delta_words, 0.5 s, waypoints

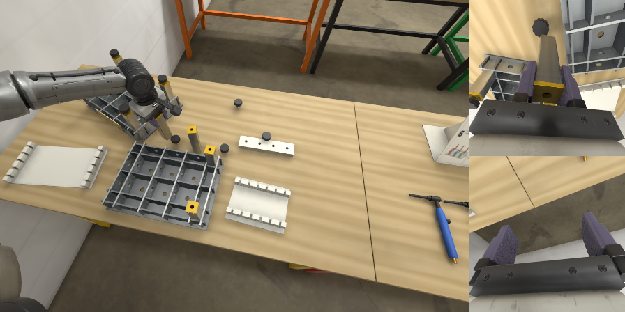R 539 396 53, 0 100 0, 92 0 -39, 94. L -259 530 450, -1 100 7, -58 5 -81, 32. Base. Head 23 60. Camera 706, 0 87 50, 100 0 0

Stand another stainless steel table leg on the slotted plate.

R right 0 tipaway 0 L left 104 up 5 near 53 tipaway 2 ccw 24 close 32 B500500500
